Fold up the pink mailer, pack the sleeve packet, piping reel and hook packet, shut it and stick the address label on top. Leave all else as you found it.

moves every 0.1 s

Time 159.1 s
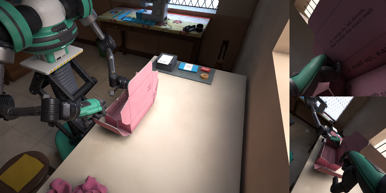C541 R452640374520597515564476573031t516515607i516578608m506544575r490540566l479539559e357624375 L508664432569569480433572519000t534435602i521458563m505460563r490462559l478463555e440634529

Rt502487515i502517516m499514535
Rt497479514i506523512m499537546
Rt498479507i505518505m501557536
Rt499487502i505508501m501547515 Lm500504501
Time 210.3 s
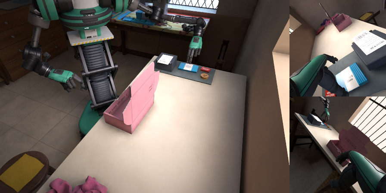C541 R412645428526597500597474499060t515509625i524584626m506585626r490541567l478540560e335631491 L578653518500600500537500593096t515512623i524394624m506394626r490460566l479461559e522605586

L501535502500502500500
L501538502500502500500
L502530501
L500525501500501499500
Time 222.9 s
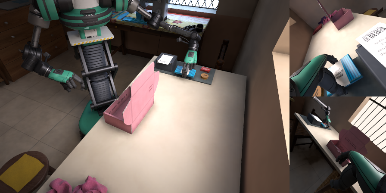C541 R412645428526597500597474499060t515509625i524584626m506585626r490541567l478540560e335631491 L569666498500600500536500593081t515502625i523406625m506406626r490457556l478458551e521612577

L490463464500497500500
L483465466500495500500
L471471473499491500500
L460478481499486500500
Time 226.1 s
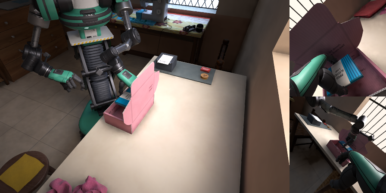C541 R412645428526597500597474499060t515509625i524584626m506585626r490541567l478540560e335631491 L481650415500600499412500548081t516502625i524407626m507406626r490457556l478458551e480615510

L499539504
L500538502t499488502
L500532501
L499525500e501500500
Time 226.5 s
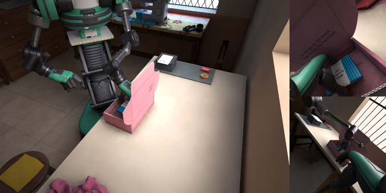C541 R412645428526597500597474499060t515509625i524584626m506585626r490541567l478540560e335631491 L481666416500600500413500549081t515503625i524407626m507406626r490457556l478458551e478618512

L499520500e504497498
L501516500t501490501i499507501m500503500e503498498
L501508500t500497500i500502500m500501500
Lt500501500i500499500m500499500
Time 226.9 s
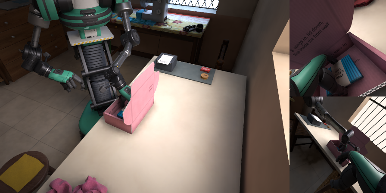C541 R412645428526597500597474499060t515509625i524584626m506585626r490541567l478540560e335631491 L481672415500600499413500549082t515503625i523407626m506406626r490457556l478458551e479618512

Lt500501500i500499500
Lt500501500i500498500m500498500
Lt500502500i500498500m500497500
Lt500504499i500496500m500493500r500501501l500501501
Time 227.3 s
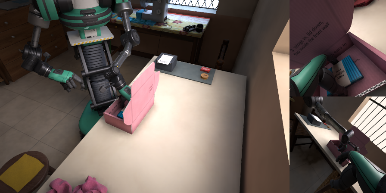C541 R412645428526597500597474499060t515509625i524584626m506585626r490541567l478540560e335631491 L481672415500600499413500549086t515505625i524404626m506404626r490457556l478458551e479618512

Li500495500m500491500r500502504l500500503
Lt500502500i500495500m500492500l500501504
Lm500494499r500501507l501503504
Ll501502505
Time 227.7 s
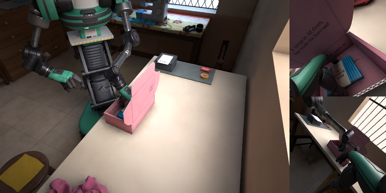C541 R412645428526597500597474499060t515509625i524584626m506585626r490541567l478540560e335631491 L481672415500600499413500549096t515509624i524398625m507395625r490459561l478460555e479618512

Lm500500499r500500504
Lm500503500r500500502
Li500499500l500500501
Lm500502501r500500501l500500501
L500500500
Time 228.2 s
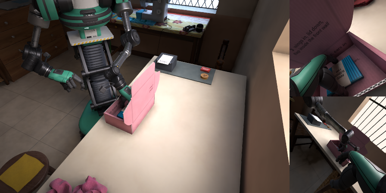C541 R412645428526597500597474499060t515509625i524584626m506585626r490541567l478540560e335631491 L481672415500600499413500549096t515509624i524398626m506397625r490460566l478461559e479618512

hold
L500499500m500501500
L500491500
L500481500
L500472500
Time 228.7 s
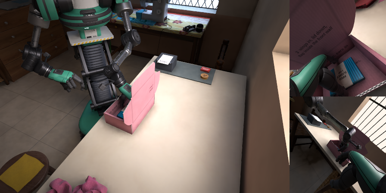C541 R412645428526597500597474499060t515509625i524584626m506585626r490541567l478540560e335631491 L481667415500600499413500549096t515509624i524398626m506397625r490460566l478461559e480617512

L500466501
L499462500
L500462503t500497500i500501500m500503500
L503472522t500491500i500506500m500508500
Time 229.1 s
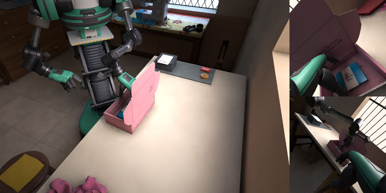C541 R412645428526597500597474499060t515509625i524584626m506585626r490541567l478540560e335631491 L481651417500600499413500549092t515506624i523401626m506399625r490460566l478461559e483616511

L507484544t500488500i500509499m500512500
L510492554t500494500i500507499m500510500e528521540
L513494555t500495500i500502499m500505500
L518498553t500499500m499500500
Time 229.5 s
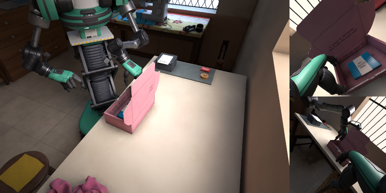C541 R412645428526597500597474499060t515509625i524584626m506585626r490541567l478540560e335631491 L486648439500600498413501549073t515497624i523408625m506410625r490460566l478461559e494624526

L524503550t500494500i500502500m500501500
L531507546501499500500t500499500
L535510544501498500500t500497500m500502500
L537511543t500501500i500502500m500501500e524495548
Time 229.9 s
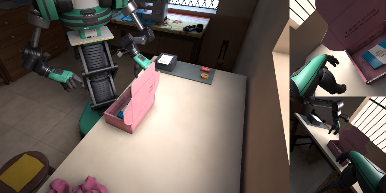C541 R412645428526597501597474499060t515509625i524584626m506585626r490541567l478540560e335631491 L500651458500600499412500547068t515494624i523410625m506411625r490460566l478461559e504627546

L537510541501499500500
L540509537501499500500
L544510532501498500500
L548509526
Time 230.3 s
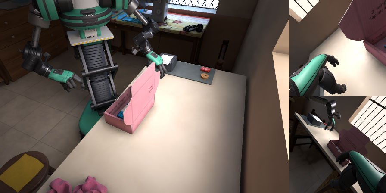C541 R412645428526597500597474499060t515509625i524584626m506585626r490541567l478540560e335631491 L518655473500600500411500546068t515495624i523411625m506411625r490460566l478461559e513622566

L551508521500499500500
L553507515500499500500e514480521
L554507511500498500500e513482514
L555506510
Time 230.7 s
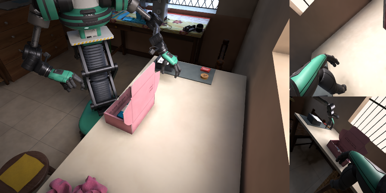C541 R412645428526597500597474499060t515509625i524584626m506585626r490541567l478540560e335631491 L541659479499600500410499544068t515495624i523411625m506411625r490460566l478461559e519614576

L554506511
L554504511500499499500
L554503512
L555502513
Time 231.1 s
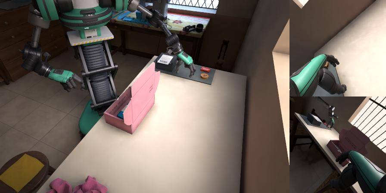C541 R412645428526597500597474499060t515509625i524584626m506585626r490541567l478540560e335631491 L565661483499600500410500543068t515495624i523411625m506411625r490460566l478461559e522609578

L554503513
L554502513
L554502513
L554503514500499500500
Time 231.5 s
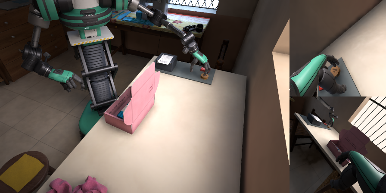C541 R412645428526597500597474499060t515509625i524584626m506585626r490541567l478540560e335631491 L589662489499600500410500543068t515495624i523411625m506411625r490460566l478461559e525607575

L550503513
L530502508
L510500502
hold
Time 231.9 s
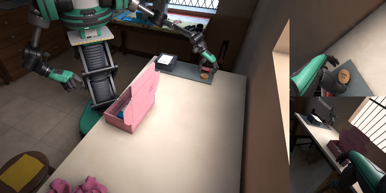C541 R412645428526597500597474499060t515509625i524584626m506585626r490541567l478540560e335631491 L600663491499600500410499543068t515495624i523411625m506411625r490460566l478461559e526606570

hold
hold
hold
L501512502
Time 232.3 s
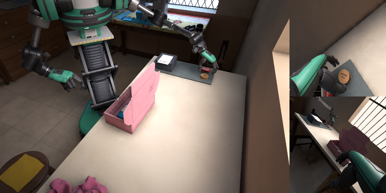C541 R412645428526597500597474499060t515509625i524584626m506585626r490541567l478540560e335631491 L600663491500600500410500543068t515495624i523411625m506411625r490460566l478461559e526606570

L501523504
L500526503
L500521501
L500513500
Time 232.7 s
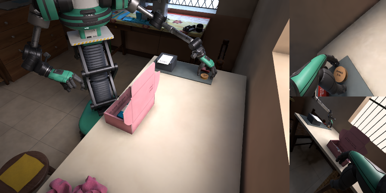C541 R412645428526597500597474499060t515509625i524584626m506585626r490541567l478540560e335631491 L600672492500600499410500543069t515496624i523411625m506413625r490460566l478461559e524609568

hold
Lm500498500
hold
L500505501t500497500i500503500m500502500
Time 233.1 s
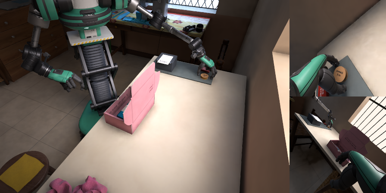C541 R412645428526597500597474499060t515509625i524584626m506585626r490541567l478540560e335631491 L600672492500600499410500543068t515495624i523411625m506412625r490460566l478461559e524609567

L499502501t500494500
L499498501t500488500i500505500m500505500r500500497l501500498
Lt501483499i500508500m500508499
L501498500t501485499i500508500m500508499r500500497l501499497
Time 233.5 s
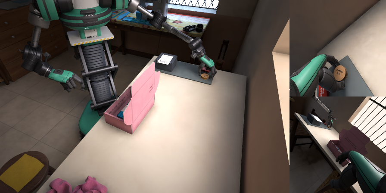C541 R412645428526597500597474499060t515509625i524584626m506585626r490541567l478540560e335631491 L600672492499600500410500543048t516482624i523418625m506419624r490460563l479461557e524609568

Lt501488499i500509500m500509500r500500497l501500497
Lt500491499i500509499m500508500r500500497l501500498
Lt500490498i499510499m500507499r500500497l500500498
Lt500488498i499510499m500507499r500500497l500500498
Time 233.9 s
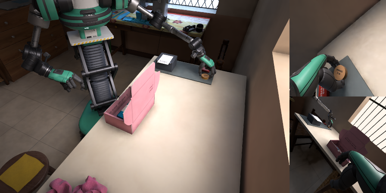C541 R412645428526597500597474499060t515509625i524584626m506585626r490541567l478540560e335631491 L600671492500600500410500543044t515481624i524421625m506423625r490460560l479460554e524609568

Lt501486497l500500498
Li499508499r500499497l500499498
hold
hold
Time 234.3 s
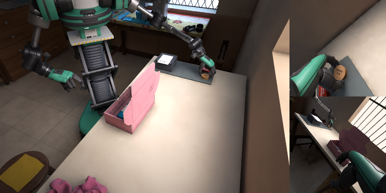C541 R412645428526597500597474499060t515509625i524584626m506585626r490541567l478540560e335631491 L600671492500600500410500543043t515481624i524421625m506424625r490459557l479459552e524609568

L500492500t502486498r499499499l500499499
L496486500e504492508
L478485496500503500500
L458489492500506500500r500498499
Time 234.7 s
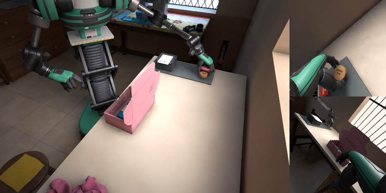C541 R412645428526597500597474499060t515509625i524584626m506585626r490541567l478540560e335631491 L594667491500600500411500545043t516481624i524421625m506424625r490458556l478459551e525606572

L447490490500508500500
L445490489500508500500
L446490489500508501500
L447491489500508501500
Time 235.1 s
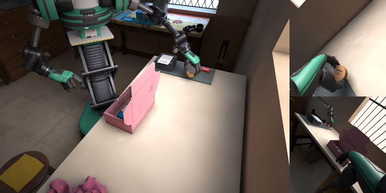C541 R412645428526597500597474499060t515509625i524584626m506585626r490541567l478540560e335631491 L571662487500600500416500555043t516481624i524421625m506424625r490457556l478459551e524605582

L447491489500508501500
L446491489500507501500
L446490490500507501500e499500504
L447490490500508500500e499501501
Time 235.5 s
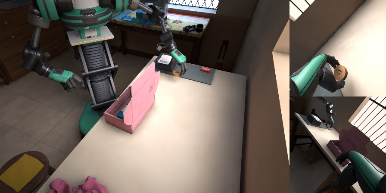C541 R412645428526597500597474499060t515509625i524584626m506585626r490541567l478540560e335631491 L548658483500600500423500564043t516481624i524421625m506424625r490457556l478459551e523604585

L447491490500508500500e498505498
L447491489500507501500
L447491489500507501500
L447490490500508501500
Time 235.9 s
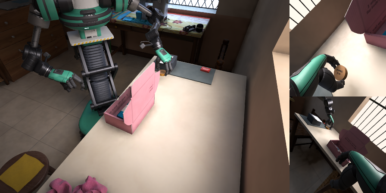C541 R412645428526597500597474499060t515509625i524584626m506585626r490541567l478540560e335631491 L525654479500600499430501572043t516481624i524421625m506424625r490457556l478459551e522608583

L447491490500508501500
L447491489500508500500
L448491487500508500500
L449491484501508501500
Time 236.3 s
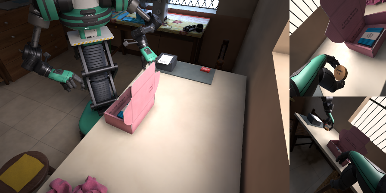C541 R412645428526597500597474499060t515509625i524584626m506585626r490541567l478540560e335631491 L502650475500600499439501579043t516481624i524421625m506424625r490457556l478459551e517616576

L454492476501508501500
L461494466500508500500e486517457
L471496457500509500500
L480498451500508501500
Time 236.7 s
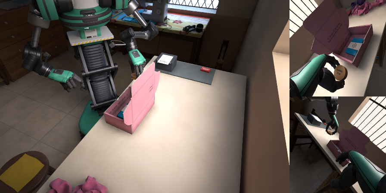C541 R412645428526597500597474499060t515509625i524584626m506585626r490541567l478540560e335631491 L487648459500600500450500586043t516481624i524421625m506424625r490457556l478459551e511624558

L487500448500508501500
L491500446499508500500
L493500446499507500500
L493501446499507501500
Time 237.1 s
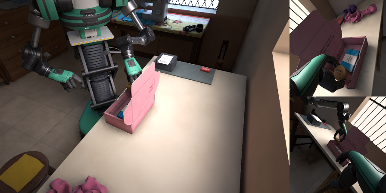C541 R412645428526597500597474499060t515509625i524584626m506585626r490541567l478540560e335631491 L482648436500600501460499592043t516481624i524421625m506424625r490457556l478459551e504623538

L493501446499507501500
L493501446499507500500
L493501446499507500500
L494500450499507500500
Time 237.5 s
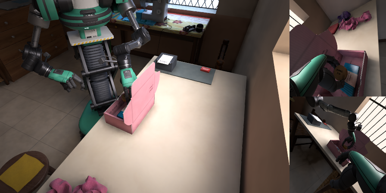C541 R412645428526597500597474499060t515509625i524584626m506585626r490541567l478540560e335631491 L478648413500600501470499595043t516481624i524421625m506424625r490457556l478459551e496617519

L496500469
L500501489
hold
L502500502499500501500
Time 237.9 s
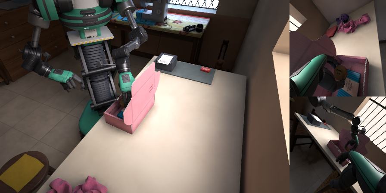C541 R412645428526597500597474499060t515509625i524584626m506585626r490541567l478540560e335631491 L477648408500600500472500596043t516481624i524421625m506424625r490457556l478459551e492613513

L501500501
hold
hold
hold
